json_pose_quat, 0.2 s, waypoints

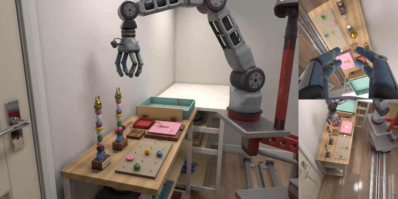R 886 116 1114, 1 1 -100, 70 -71 0, 37, tips 19 -26 147, 18 26 147, -18 26 146, -18 -26 147. Base. Camera 899 1130 1243, -9 -97 -24, -100 10 -1
{"arm": {"position": [0.886, 0.116, 1.114], "rotation": [0.002, -0.925, -0.379, -0.005], "gripper": 0.037, "thumb": [0.019, -0.026, 0.147], "index": [0.018, 0.026, 0.147], "middle": [-0.018, 0.026, 0.146], "ring": [-0.018, -0.026, 0.147]}, "base": [0.000, 0.000, 0.000]}

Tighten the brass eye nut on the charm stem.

{"arm": {"position": [0.842, 0.108, 1.126], "rotation": [0.002, -0.925, -0.379, -0.002], "thumb": [0.018, -0.026, 0.147], "index": [0.018, 0.027, 0.147]}}
